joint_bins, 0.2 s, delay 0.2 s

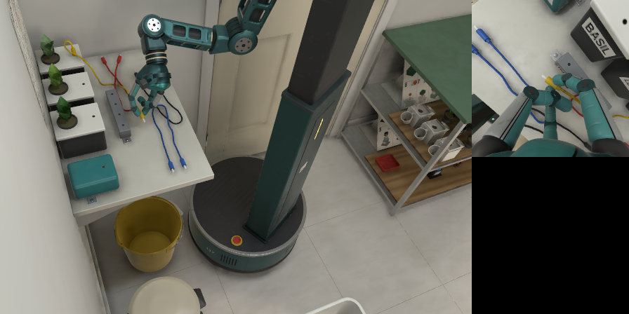R joints -49 9 97 54 -104 63, 231 383 71, -2 47 -88, 99 -14 -10, 18, tips 0 26 115, 12 7 152, -10 6 149. Torso joints 811. Base. Camera -451 998 1060, 30 -54 -79, -78 -61 12

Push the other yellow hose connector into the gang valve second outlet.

119 121 143 92 137 105 5 128 128 128 128 128 128 128 128 128 128 128 128 128
